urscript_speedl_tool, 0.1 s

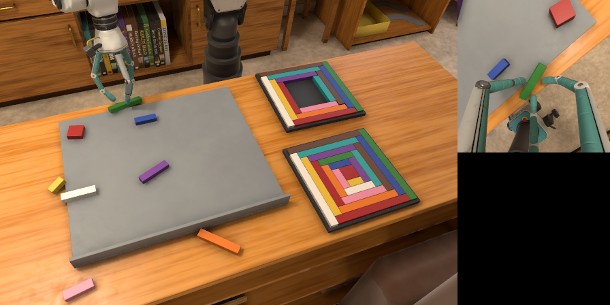R -277 740 794, 6 97 -22, -60 21 77, 40, tips 0 -27 199, 23 14 200, -23 13 199. Base. Camera 776, 3 78 63, 100 -4 0

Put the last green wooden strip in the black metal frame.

speedl(in_tool([-0.008, 0.000, 0.042, 0.00, 0.00, 0.00]), a=5)
rq_move(195)
set_thumb([0.000, 0.000, 0.000])
set_index([0.000, 0.000, 0.000])
set_middle([0.000, 0.000, 0.000])
set_base([0.000, 0.000, 0.00])
